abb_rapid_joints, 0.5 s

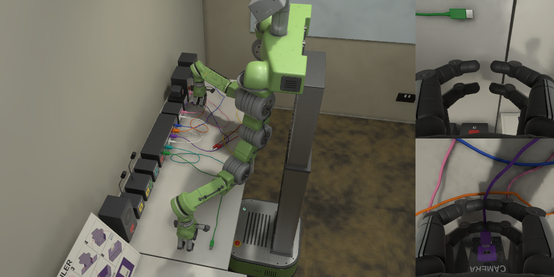R joints 23 -3 32 74 135 128 23, 460 -355 886, 1 0 -100, 2 100 0, 0, tips 19 -7 131, 18 6 132, -18 8 130, -18 -8 130. L joints 61 -5 33 82 124 142 -26, 275 544 925, 0 0 -100, -1 100 0, 13, tips 19 15 130, 18 -15 131, -18 -15 130, -18 15 131. Torso joints 819. Base. Camera -31 1261 2249, 20 -69 -70, -97 -24 -4
T_ROB_R: MoveAbsJ [22.9,-3.2,31.9,73.8,134.7,127.9,22.8], vmax, fine, tool0;
T_ROB_R: g_MoveTo 0.0;
T_ROB_R: Set_thumb [18.7,-6.9,131.2];
T_ROB_R: Set_index [18.4,6.3,131.6];
T_ROB_R: Set_middle [-18.4,7.8,130.3];
T_ROB_R: Set_ring [-18.4,-7.7,130.3];
T_ROB_L: MoveAbsJ [60.8,-4.9,33.2,81.8,124.3,142.4,-26.1], vmax, fine, tool0;
T_ROB_L: g_MoveTo 13.2;
T_ROB_L: Set_thumb [18.7,14.6,130.1];
T_ROB_L: Set_index [18.4,-14.6,130.6];
T_ROB_L: Set_middle [-18.4,-14.7,130.3];
T_ROB_L: Set_ring [-18.4,14.8,130.6];
Set_torso [818.8];
Set_base [0.0,0.0,0.0];

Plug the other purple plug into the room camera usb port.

T_ROB_R: MoveAbsJ [21.9,0.2,31.8,69.8,132.7,129.8,21.8], vmax, fine, tool0;
T_ROB_R: Set_thumb [18.7,2.2,125.1];
T_ROB_R: Set_index [18.4,-7.7,122.6];
T_ROB_R: Set_middle [-18.4,-4.2,123.3];
T_ROB_R: Set_ring [-18.4,4.3,123.2];
T_ROB_L: MoveAbsJ [60.7,-4.8,33.1,81.8,124.2,142.3,-26.0], vmax, fine, tool0;
T_ROB_L: g_MoveTo 13.5;
T_ROB_L: Set_thumb [18.7,14.8,130.2];
T_ROB_L: Set_index [18.4,-14.8,130.7];
T_ROB_L: Set_middle [-18.4,-15.0,130.4];
T_ROB_L: Set_ring [-18.4,15.1,130.8];
Set_base [-0.1,0.0,0.0];
